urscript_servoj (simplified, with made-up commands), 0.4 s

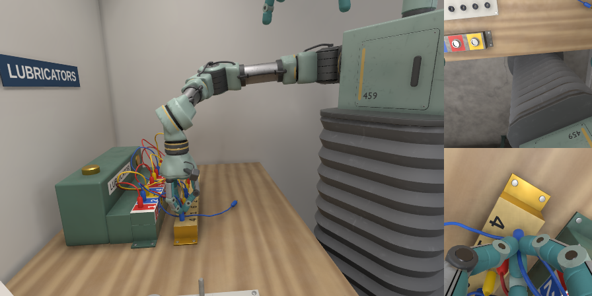R joints 87 40 -108 87 112 -83 97, 542 -255 79, 0 0 -100, 91 -42 0, 2, tips 0 -8 147, 8 4 147, -9 5 146. L joints 130 8 -85 85 -98 129 -54, 383 -22 519, 0 0 -100, 0 -100 0, 142, tips 0 82 147, 71 -41 147, -71 -41 147. Torso joints 474. Base. Camera 736 344 384, -46 -86 -23, -88 48 -3
right: servoj([1.5137, 0.6906, -1.8765, 1.5119, 1.9632, -1.4552, 1.6909])
right: rq_move(251)
right: set_thumb([0.000, -0.008, 0.147])
right: set_index([0.008, 0.004, 0.147])
right: set_middle([-0.009, 0.005, 0.146])
left: servoj([2.2663, 0.1478, -1.4749, 1.4767, -1.7027, 2.2587, -0.9396])
left: rq_move(0)
left: set_thumb([0.000, 0.082, 0.147])
left: set_index([0.071, -0.041, 0.147])
left: set_middle([-0.071, -0.041, 0.147])
set_torso([0.474])
set_base([0.000, 0.000, 0.0000])

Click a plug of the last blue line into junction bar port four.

right: servoj([1.5153, 0.6900, -1.8770, 1.5111, 1.9649, -1.4577, 1.6916])
right: rq_move(205)
right: set_thumb([0.000, -0.021, 0.146])
right: set_index([0.020, 0.012, 0.147])
right: set_middle([-0.019, 0.011, 0.146])
set_base([0.000, 0.000, -0.0004])
